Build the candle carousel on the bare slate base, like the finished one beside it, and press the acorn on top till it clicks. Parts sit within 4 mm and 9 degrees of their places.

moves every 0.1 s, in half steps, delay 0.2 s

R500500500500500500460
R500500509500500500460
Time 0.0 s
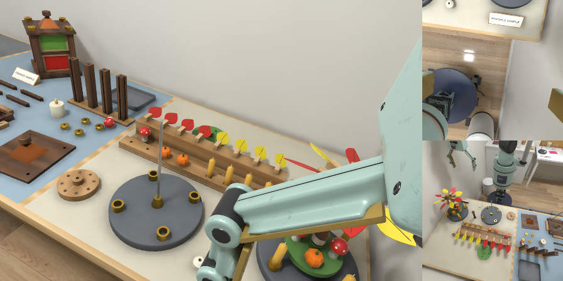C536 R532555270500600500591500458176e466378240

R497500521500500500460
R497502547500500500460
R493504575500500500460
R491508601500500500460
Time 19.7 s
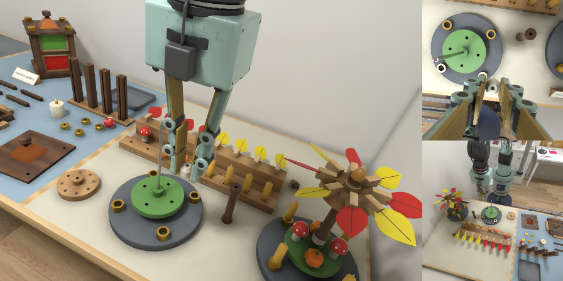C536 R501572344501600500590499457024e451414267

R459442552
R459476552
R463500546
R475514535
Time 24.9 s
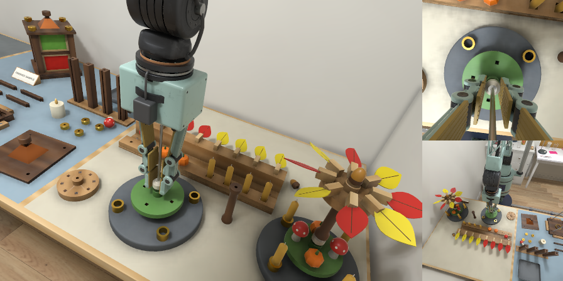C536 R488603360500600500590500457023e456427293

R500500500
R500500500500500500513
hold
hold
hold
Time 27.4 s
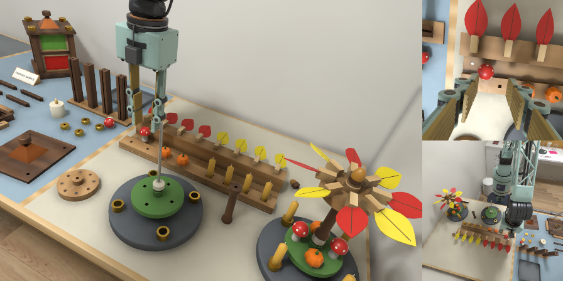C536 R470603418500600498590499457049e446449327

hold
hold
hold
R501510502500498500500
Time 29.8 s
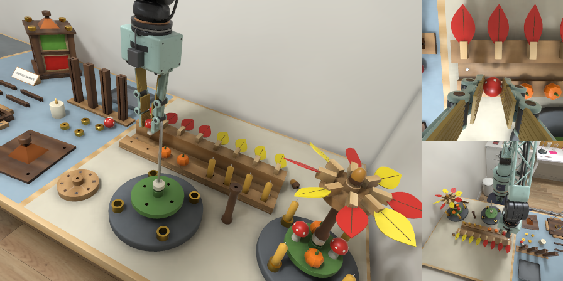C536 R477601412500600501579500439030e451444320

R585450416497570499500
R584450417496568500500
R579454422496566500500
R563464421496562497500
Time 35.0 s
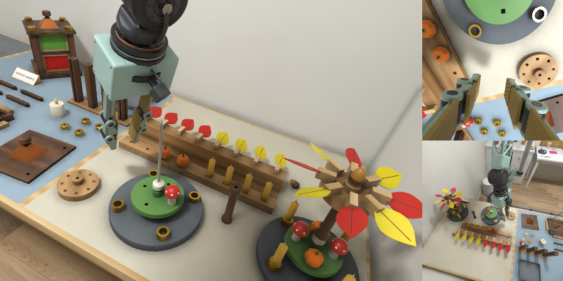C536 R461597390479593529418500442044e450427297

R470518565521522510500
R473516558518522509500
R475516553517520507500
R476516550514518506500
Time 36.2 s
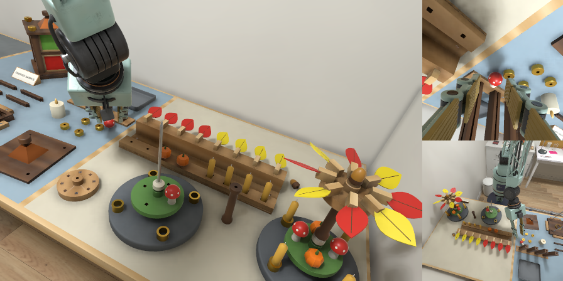C536 R444607424486576563402499479044e441439317

R487512531509512500500
R492508520506508499500
R496504509504504500500
hold
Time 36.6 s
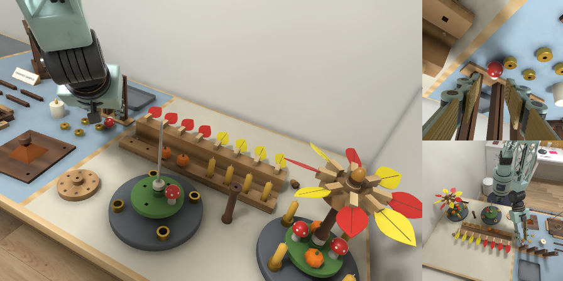C536 R440610431491572569401500488044e438443322

hold
hold
R500512504
R498526510500502500500
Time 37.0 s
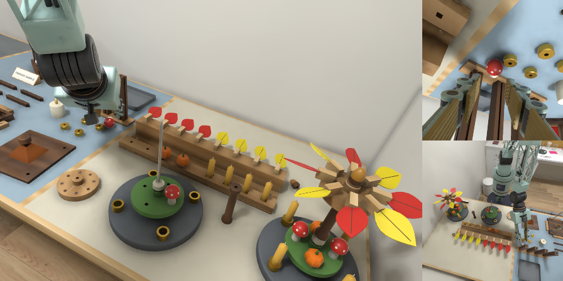C536 R440610433493571570401500489044e437444323

R498538514
R497536513
R498530510
R499520507500500500477
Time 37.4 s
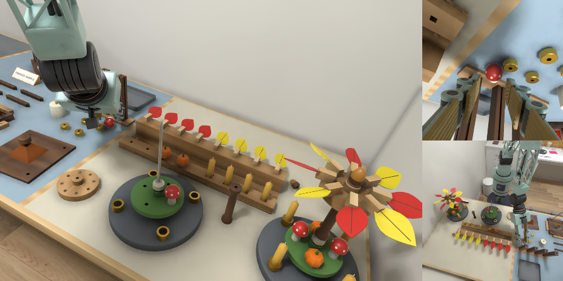C536 R439615434493571570400500490044e437448329

hold
R501504502
R500502500
hold
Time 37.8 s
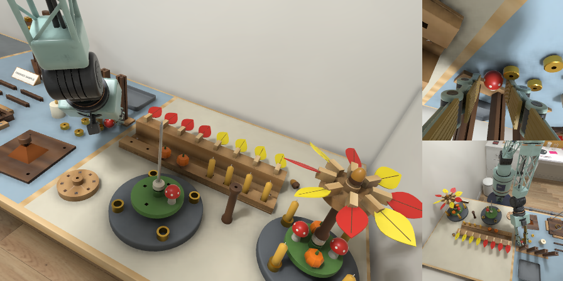C536 R439619436493571570400500490033e437450331

hold
R500498500
R500488500
R501472497
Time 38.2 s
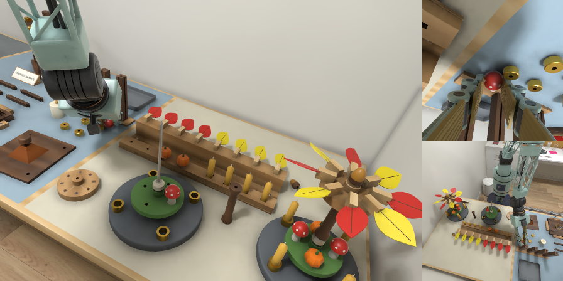C536 R439619436493571570400500490030e437450331

R501454488
R503442480500496500500
R509448473496488500500
R518464469493482499500
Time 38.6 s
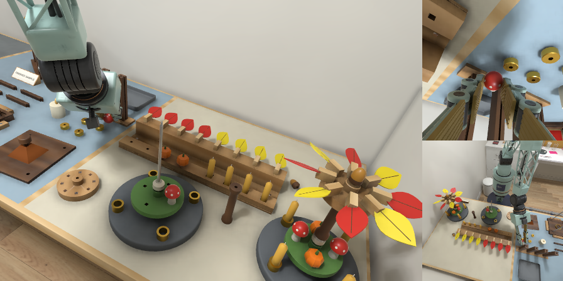C536 R439611434493571570401500489030e437444324

R521478467491478500500
R519480466491476500500
R519484466491476500500
R521484467490476498500
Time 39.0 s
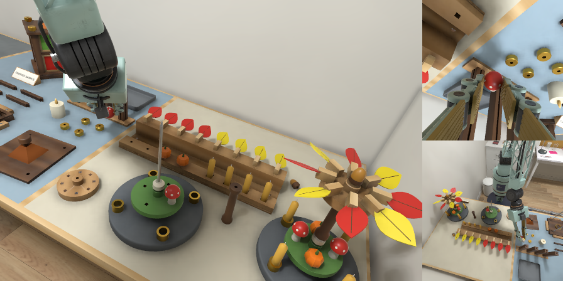C536 R443604427484574565403501476030e443439316

R521484467490476498500
R520484465490476498500
R519486463489478496500
R523486461486480494500
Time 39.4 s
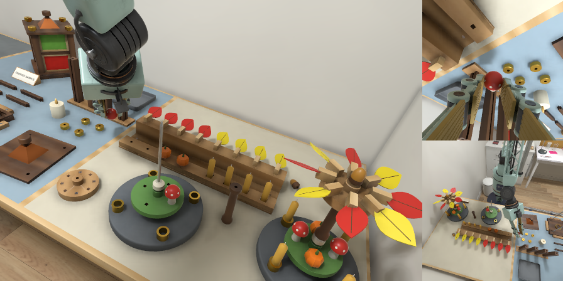C536 R447601421476578558408500462030e447436312

R522484460484482490500
R524484459481482489500
R525486456481482489500
R525490456480486488500
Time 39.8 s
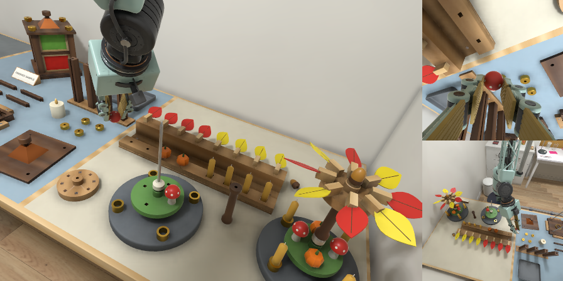C536 R452597412473584546415501448030e450432305

R524490459478492484500
R523494461475498481500
R525496461472500480500
R524496459471500479500
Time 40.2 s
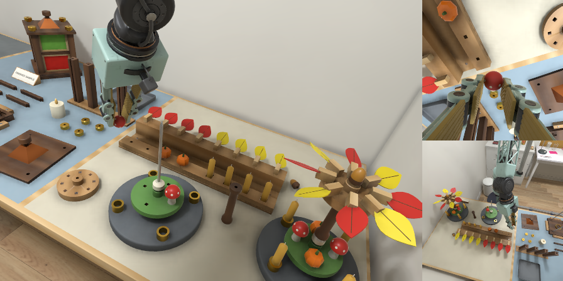C536 R457595403479592532418501442030e449430302

R526494458472500476500
R527496455469504473500
R527496451463508472500
R531498446460510469500
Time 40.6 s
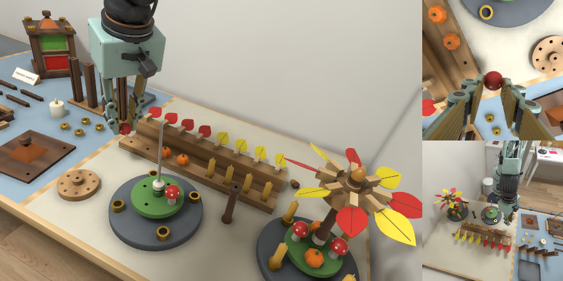C536 R462594394493599514418502443030e444429301

R538498438450512463500
R544498428443516459500
R543496429441516458500
R537496436445516463500
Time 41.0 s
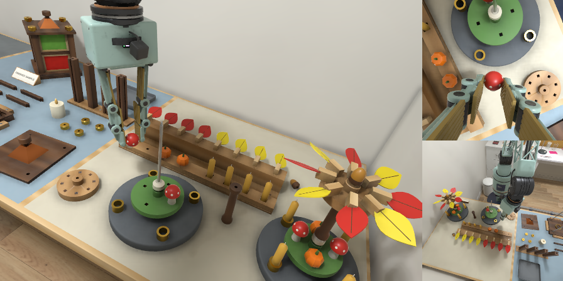C536 R470593382514598484414504449030e439433309

R530496449453512470500
R522500460461510477500
R512500471472508485500
R507500483482504491500
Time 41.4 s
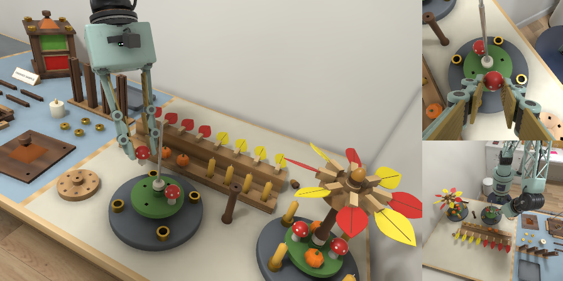C536 R477592372529585456411507455030e437441320

R503500492491502496500
hold
hold
hold
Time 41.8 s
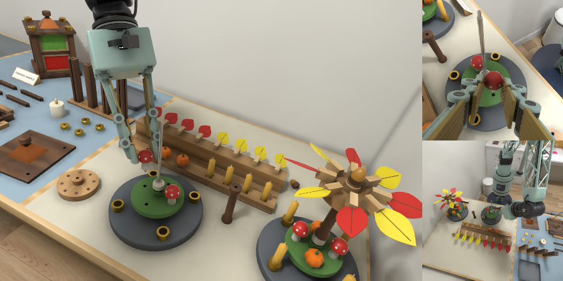C536 R478592369533578447410508457030e437447327

R499510498
R499522498
R499536498
R499544498
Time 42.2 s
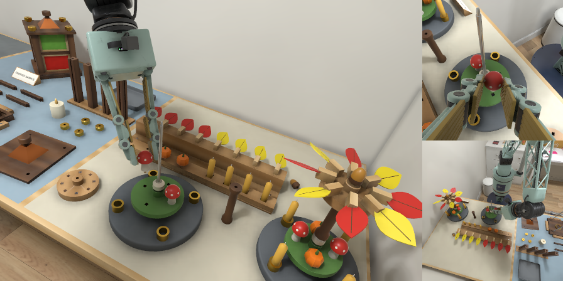C536 R478594369532578446410508457030e437448328

R499540498
R499530498
R498520501
R501514502
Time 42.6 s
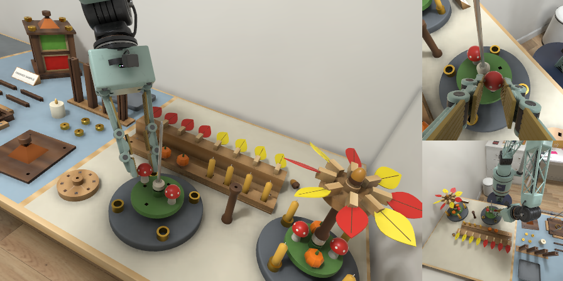C536 R478601368533577446410508457030e437451332

R501508502
R500508500
hold
hold
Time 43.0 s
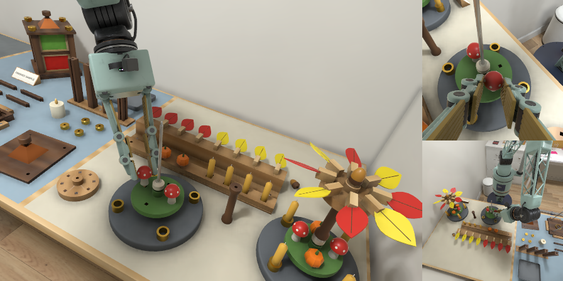C536 R478603368533577446410508457030e437453333

R500502500
R500496500
R500496500
hold
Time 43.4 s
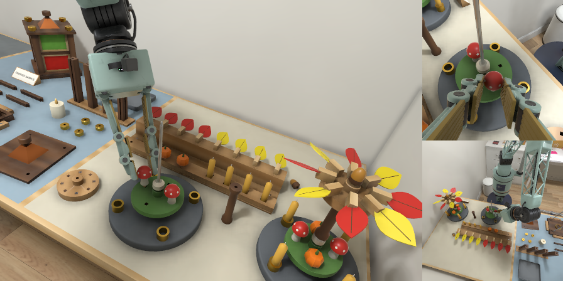C536 R478603368533578446410508457030e437452333

hold
hold
R503500501
R503502501
R503506501
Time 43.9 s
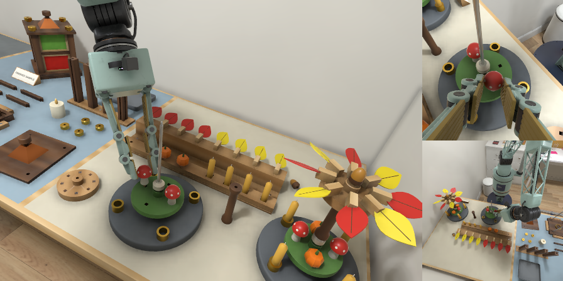C536 R478602369532578447410508457030e437452332

R500506500
R500506500
hold
R500502500
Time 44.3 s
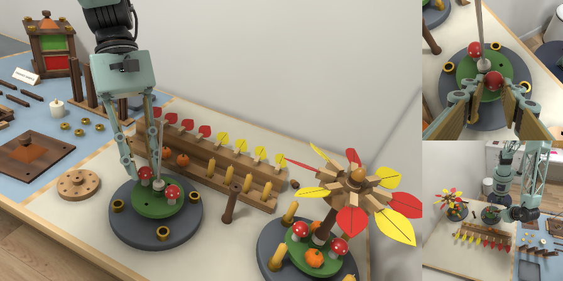C536 R478603369532578446410508457030e438453333

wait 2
R500504500
R500508500
R500510500
R500508500500500500513
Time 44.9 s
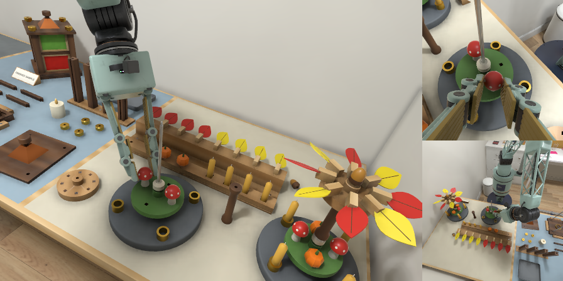C536 R478604369532578447410508457030e438453333

hold
hold
hold
hold
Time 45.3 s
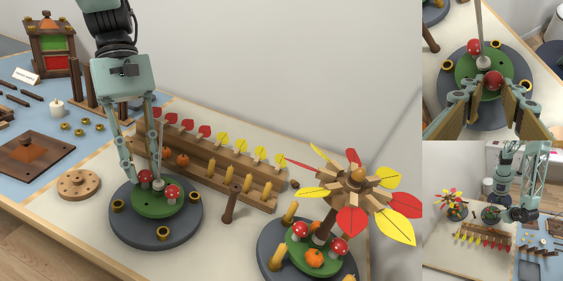C536 R478605369532578446410508457037e438454334

hold
hold
R497490504
R496476509
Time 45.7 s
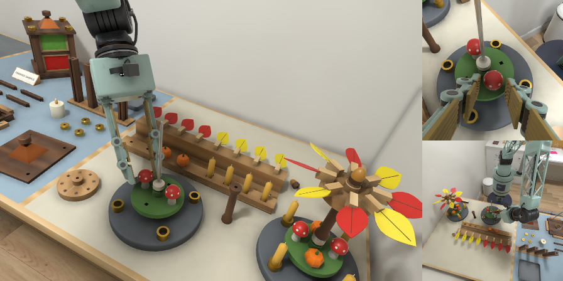C536 R478605369532578447410508457044e438453334

R494454510
R496442509
R499442507503496501500
R504454507504490503503
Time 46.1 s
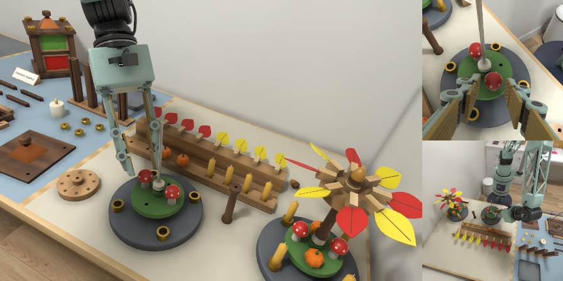C536 R477597370532578447410508457044e437450330

R511476512507476505500
R519496524512462510500
R528512533517448516500
R532520537520438521500
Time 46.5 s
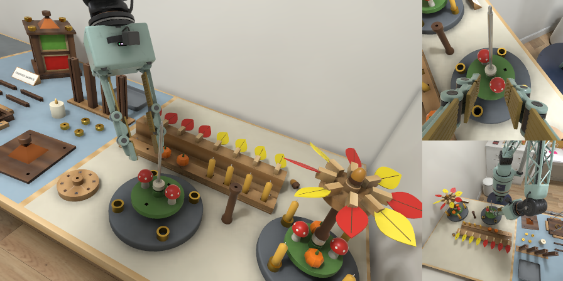C536 R479591373537582456418507444047e435443323

R536522540519432524500
R534522541518432527500
R533520539514438527500
R529518535511444526500
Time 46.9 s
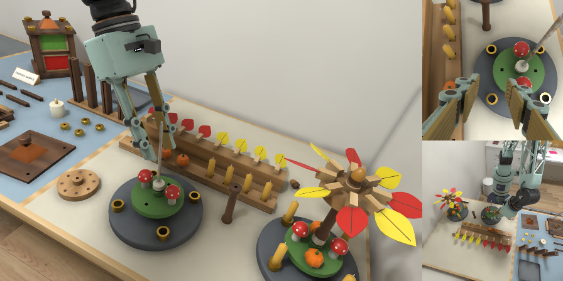C536 R485595380537590479445504417047e437437316

R526518534508448525500
R525514528507452523500
R525516528505454522500
R524516526502456521500
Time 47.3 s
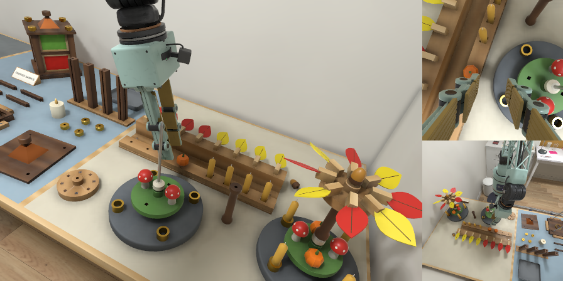C536 R492599388523597498485501401047e447435309

R523516528499456521500
R522514525499456521500
R519514524498462519500
R516512519497468515500
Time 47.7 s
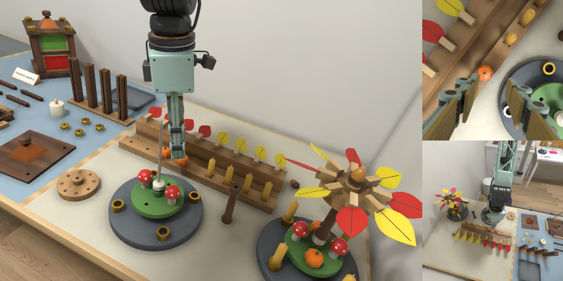C536 R496603394509600502516500401047e456438311

R512510514496476511500
R507506510498486505500
R504502503501494502500
hold
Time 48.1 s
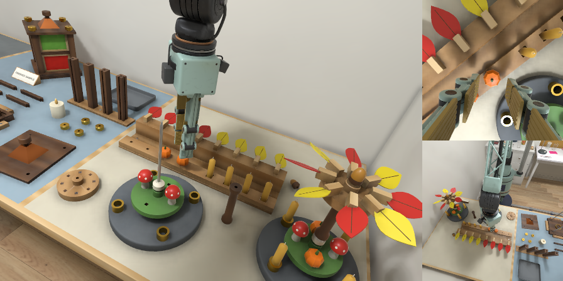C536 R499604397500600500533500406047e462443315

hold
hold
R500510500
R500524500
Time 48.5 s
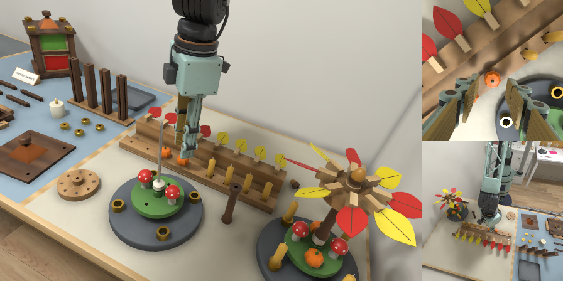C536 R499605397500600500534500406047e462443315

R501540502
R500546500
R501536502
R500524500500500500476
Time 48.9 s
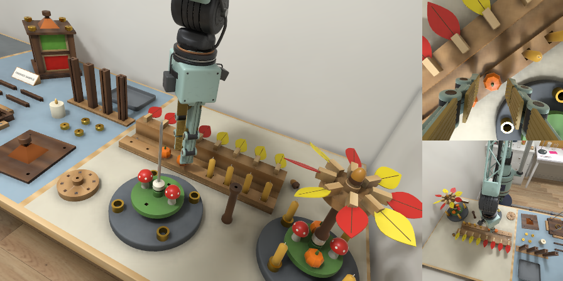C536 R499611397500600500534500406047e464446318

R500510500
hold
hold
hold
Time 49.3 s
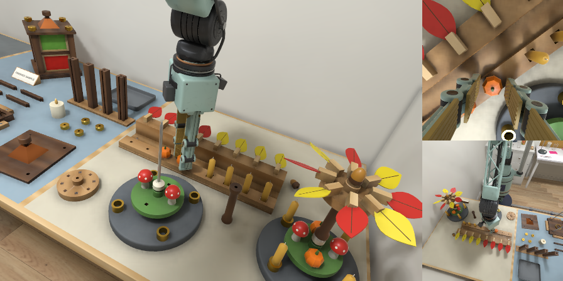C536 R499615397500600500534500406038e465448320

hold
R500498500
R500490500
R500478500
R500464500
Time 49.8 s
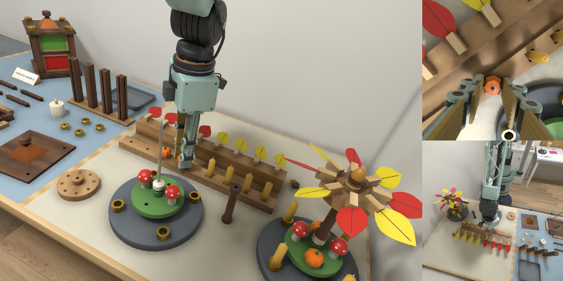C536 R499614397500600500534500406033e464447319

R499458498
R498456492500494500500
R496456484500488500500
R492462462498476501500
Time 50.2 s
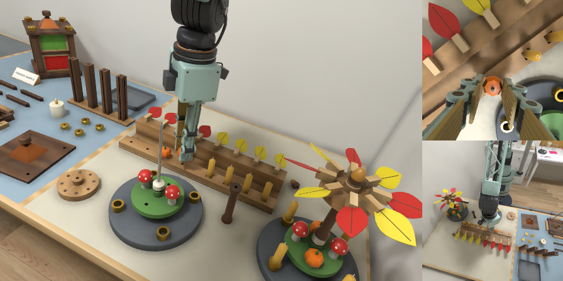C536 R499606396500600500535500406033e463443315

R489470443498462501500
R484472425498452501500
R483470419498448501500
R483472423498452501500
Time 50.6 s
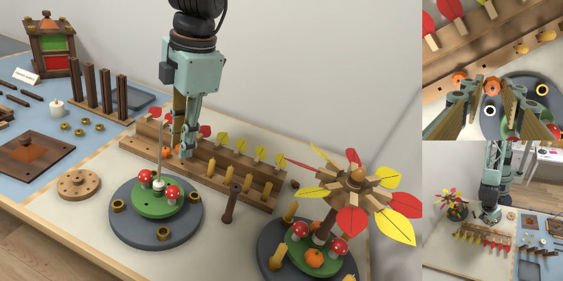C536 R497599386500600501557501418033e460435305

R487476435496458502500
R490482449496466500500
R493486459496472500500
R494490471496482500500
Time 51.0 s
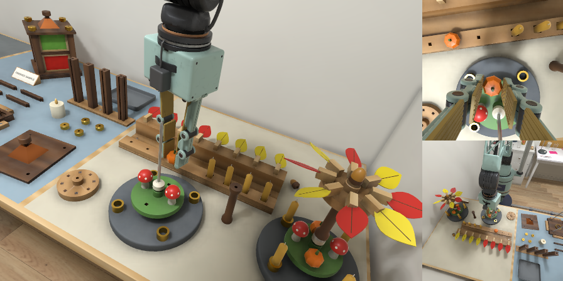C536 R494594373500600502578501437033e457429296

R498494483498490501500
R499498494498496501500
hold
hold
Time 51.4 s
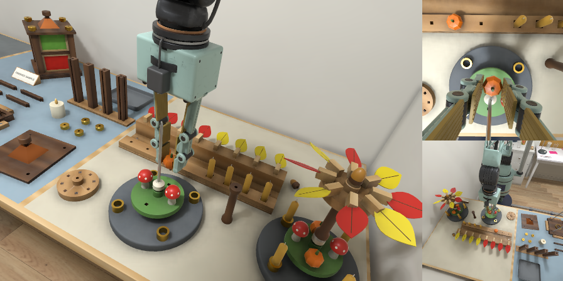C536 R493592367500600501585500447033e455426291

hold
R500510500
R499522498
R499538498
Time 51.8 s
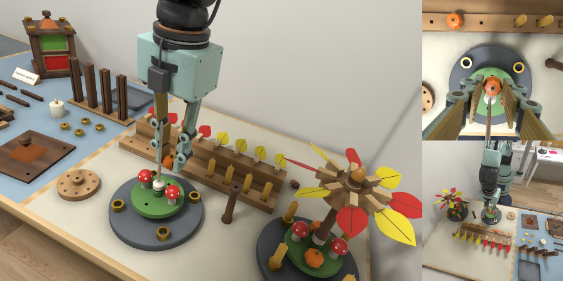C536 R493593368500600500585500447033e456426292

R498544496
R499540498
R499530498
R500518500
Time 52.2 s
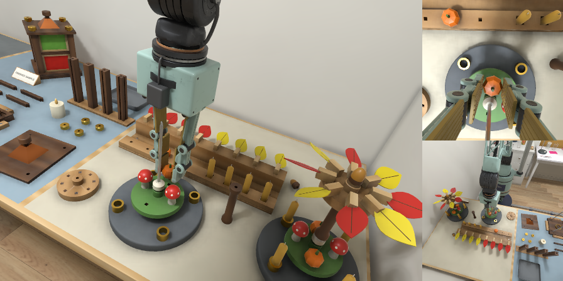C536 R493601367500600500585500447033e457428295

R500514500
hold
hold
hold
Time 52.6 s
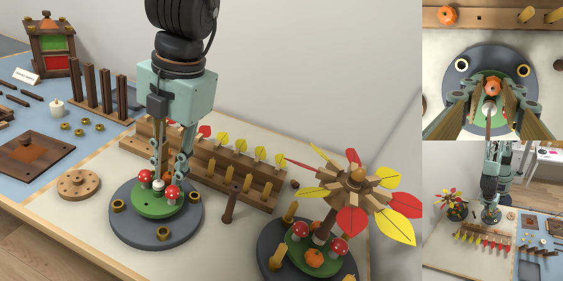C536 R493604367500600500585500447033e459430298

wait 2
R498504501500498500500
R498508501500496500500
R498508501498494501500
R498504501498492501513
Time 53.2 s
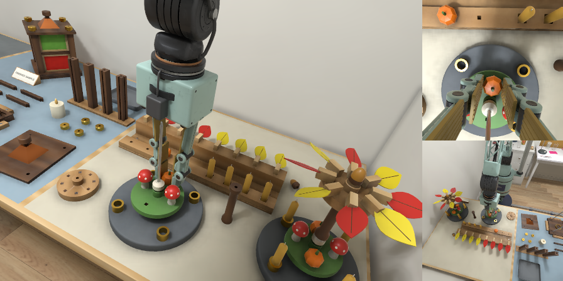C536 R493605367500600500585500447033e459430298

hold
hold
hold
R500498500
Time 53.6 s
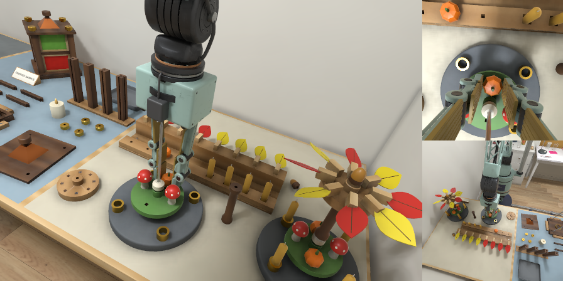C536 R493606367500600500587500451046e459431299

R500486500
R500472500
R501452502
R499442507
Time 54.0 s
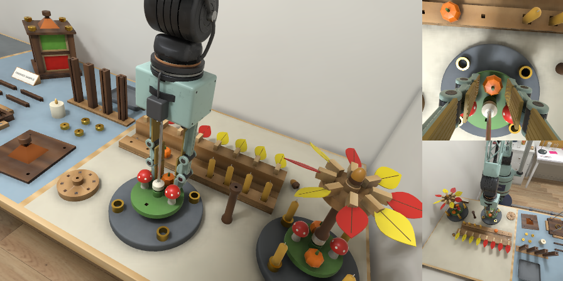C536 R493605367500600500587500451046e459431299

R495450525500498500500
R491474549
R487500581500496500500
R483518603500494500500
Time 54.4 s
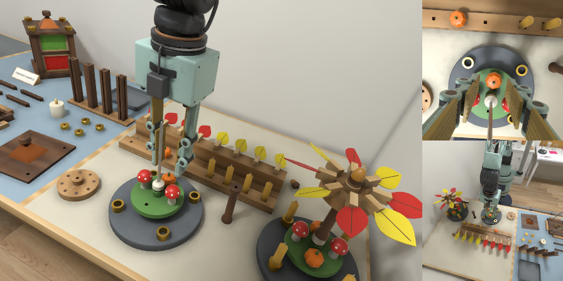C536 R492594369500600500588500452046e456427294

R481534608500492500500
R483542598500494500500
R484540580503496501500
R489536562504496500500
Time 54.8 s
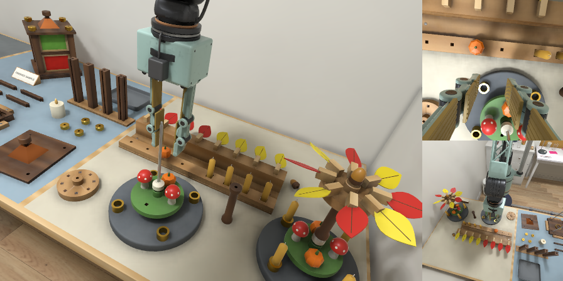C536 R489598390500600498590499456046e455438311

R493524539
R497516524
hold
R500502504
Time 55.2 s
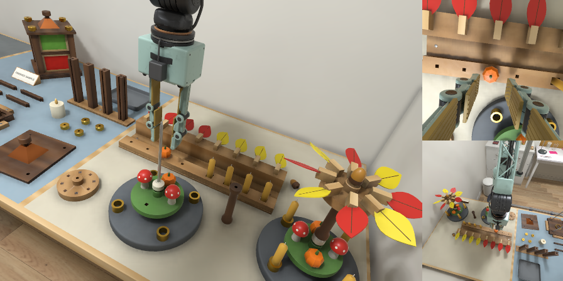C536 R487604401500600498590499457046e455443318

hold
hold
R500512500
R500524500
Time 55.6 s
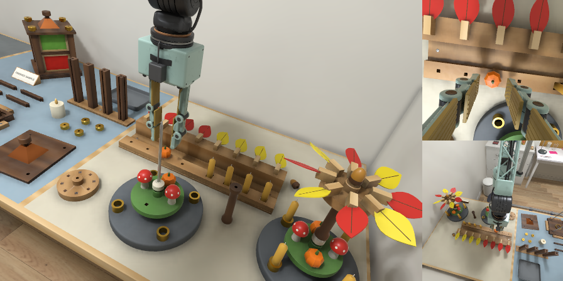C536 R486604403500600500590500457046e455444318

R500542500500498500500
R500546500
R499538498
R499526498500500500476
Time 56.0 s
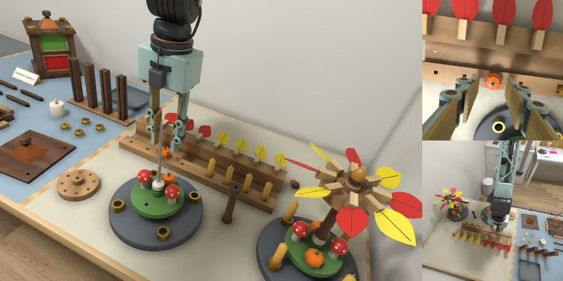C536 R486610403500600500591500458046e457447322

hold
hold
hold
R501500502
